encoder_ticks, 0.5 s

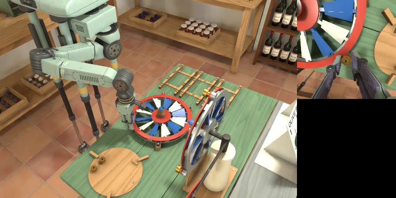R joints 101 106 -85 122 -74 85 6, 541 -248 73, 0 0 -100, 25 -97 0, 23. Torso joints 618. Base. Camera 1052 -776 907, -44 58 -69, 82 56 -5
3202,3259,1077,3440,1209,3013,2119,23,618,0,0,2048

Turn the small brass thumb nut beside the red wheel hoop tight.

3204,3281,1063,3443,1217,2991,2910,13,618,0,0,2048
